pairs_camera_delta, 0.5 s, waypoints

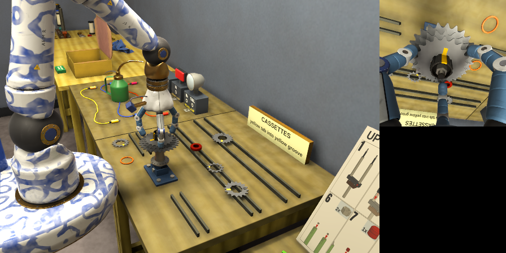R -93 24 943, -2 89 46, -21 -46 87, 86, tips 0 -52 147, 44 25 147, -44 26 147. Base. Camera 603, 2 -89 -46

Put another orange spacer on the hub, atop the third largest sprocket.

position x=-1 y=-66 z=+10 rotation rx=+0.0 ry=+5.7 rz=+2.7 grip=-33 thumb thumb_x=+0 thumb_y=+17 thumb_z=-11 index index_x=-15 index_y=-8 index_z=-13 middle middle_x=+15 middle_y=-8 middle_z=-12 | base forward=+0 left=+0 turn_left=+0.0
